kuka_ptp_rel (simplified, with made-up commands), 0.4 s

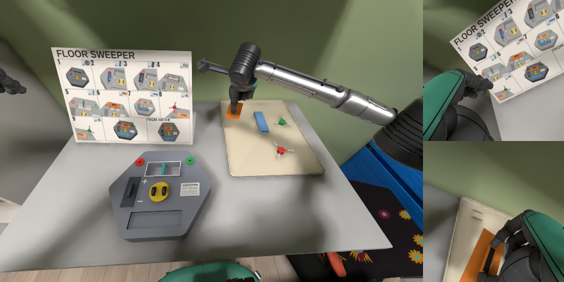R joints 88 39 -76 98 42 -89 78, 616 -154 112, 3 -2 -100, 92 -38 4, 23, tips 15 21 124, 15 75 125, 7 44 66, -9 40 58, -21 40 53. L joints 129 91 -85 130 87 -87 40, 420 315 284, 0 0 -100, -100 -1 0, 96, tips 15 12 123, 21 -106 124, 4 -106 125, -13 -107 122, -28 -104 102. Torso joints 186. Base. Head -7 37. Camera 171 -10 448, 65 -10 -75, -12 -99 2

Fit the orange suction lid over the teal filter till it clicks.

R: PTP_REL {A1 -1.98, A2 4.13, A3 1.15, A4 9.75, A5 5.38, A6 11.38, A7 -18.13}
R: GRIP(8.3)
R: SET_middle({middle_x 0.0, middle_y 1.1, middle_z -2.7})
R: SET_ring({ring_x -0.5, ring_y 2.5, ring_z -1.5})
R: SET_little({little_x -0.8, little_y 1.9, little_z -1.6})
